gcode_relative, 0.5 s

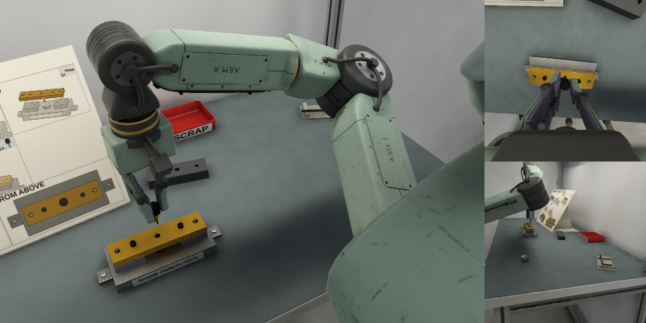R 588 147 110, 0 0 -100, -5 -100 0, 16. Base. Camera 113 305 587, 63 -44 -64, -58 -81 -2

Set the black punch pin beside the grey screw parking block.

G91 G1 X92.8 Y-73.3 Z1.5 A-0.1 B-0.1 C-24.0 S0.2
